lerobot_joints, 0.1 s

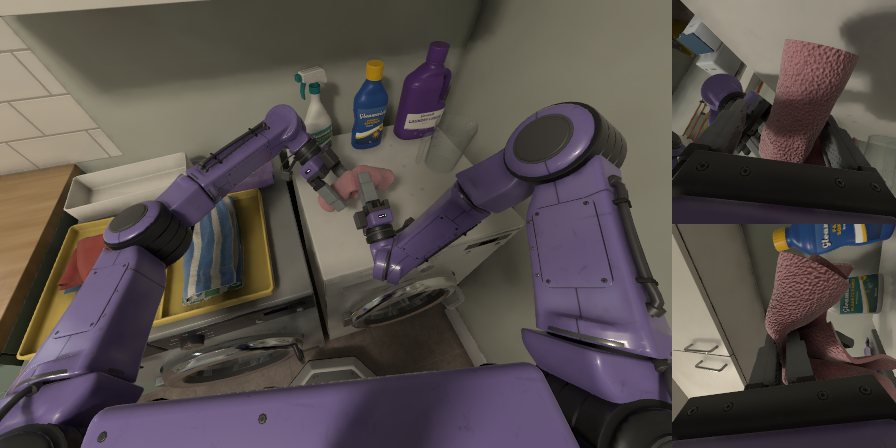R joints 116 13 24 123 -148 -138 114, 534 -109 148, 91 18 37, 36 7 -93, 13. L joints 81 11 102 56 -22 -103 -34, 527 -67 106, -44 -62 -65, 89 -42 -21, 85. Torso joints 705. Base. Head -5 55. Camera 122 -7 560, 57 -5 -82, -9 -100 0
{"right_j1.pos": 115.7, "right_j2.pos": 13.3, "right_j3.pos": 24.4, "right_j4.pos": 122.8, "right_j5.pos": -148.1, "right_j6.pos": -138.4, "right_j7.pos": 113.5, "right_grip.pos": 13, "left_j1.pos": 80.8, "left_j2.pos": 10.9, "left_j3.pos": 101.7, "left_j4.pos": 56.0, "left_j5.pos": -21.5, "left_j6.pos": -103.4, "left_j7.pos": -34.1, "left_grip.pos": 90, "t1.pos": 704.8, "forward.pos": 0.0, "left.pos": 0.0, "turn_left.pos": 0.0, "pan.pos": -5.1, "tilt.pos": 54.9}

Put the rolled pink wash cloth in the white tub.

{"right_j1.pos": 115.6, "right_j2.pos": 13.4, "right_j3.pos": 24.4, "right_j4.pos": 122.7, "right_j5.pos": -148.2, "right_j6.pos": -138.6, "right_j7.pos": 113.6, "right_grip.pos": 11, "left_j1.pos": 80.8, "left_j2.pos": 10.5, "left_j3.pos": 101.7, "left_j4.pos": 55.4, "left_j5.pos": -21.4, "left_j6.pos": -103.6, "left_j7.pos": -34.3, "left_grip.pos": 87, "t1.pos": 704.8, "forward.pos": 0.1, "left.pos": 0.0, "turn_left.pos": 0.0, "pan.pos": -5.2, "tilt.pos": 54.9}
